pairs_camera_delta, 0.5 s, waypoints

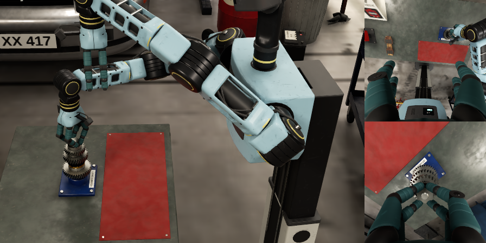R -353 62 1757, -3 80 59, -60 46 -65, 2, tips 19 -9 129, 19 9 129, -19 11 130, -19 -13 129. L -220 -127 1382, -3 81 59, -16 -59 79, 112, tips 19 66 131, 19 -66 131, -19 -66 131, -19 66 131. Base. Camera 1278, 3 -81 -59

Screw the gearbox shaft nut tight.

R: position x=+0 y=-2 z=+0 rotation rx=-2.1 ry=+56.1 rz=+41.1 grip=-2 thumb thumb_x=+0 thumb_y=+8 thumb_z=-4 index index_x=+0 index_y=-14 index_z=-7 middle middle_x=+0 middle_y=-17 middle_z=-9 ring ring_x=+0 ring_y=+13 ring_z=-6 | L: position x=+0 y=+0 z=+1 rotation rx=+0.0 ry=-0.1 rz=+0.1 | base forward=+0 left=+0 turn_left=+0.0
